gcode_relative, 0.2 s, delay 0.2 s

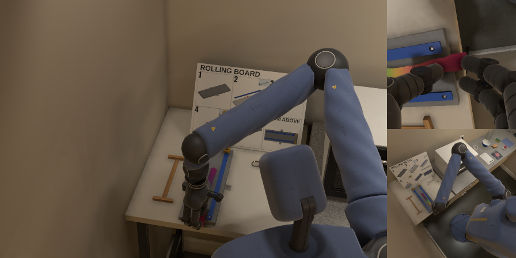R 574 153 39, 15 -5 -99, -82 55 -15, 21, tips 0 -22 176, 15 22 178, -15 21 178. Base. Camera -790 327 1527, 77 -9 -63, -12 -99 0

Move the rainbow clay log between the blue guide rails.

G91 G1 X-0.5 Y0.3 Z0.0 A-0.7 B-2.4 C0.0 S22.1
